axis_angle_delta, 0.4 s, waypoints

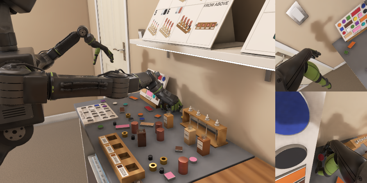R 687 -25 2, 15 15 -98, 69 -72 0, 19, tips 17 24 106, 17 70 108, 6 44 74, -10 41 66, -21 38 59. L 480 449 215, 1 0 -100, -100 0 -1, 96, tips 15 12 123, 21 -106 124, 4 -106 125, -13 -107 122, -28 -104 102. Base. Camera 126 -876 448, 38 87 -31, 91 -42 -4

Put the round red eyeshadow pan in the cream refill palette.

right position: -0.1 0.0 -0.2; rotation: -0.44 -0.53 -0.73 0.1; gripper: 1.2; thumb: 0.1 0.6 0.0; index: 0.1 -0.6 0.0; middle: 0.0 0.0 -0.1; ring: 0.0 0.0 0.0; little: 0.1 0.0 -0.1
left position: 0.0 0.0 0.0
base: 0.0 0.0 0.0
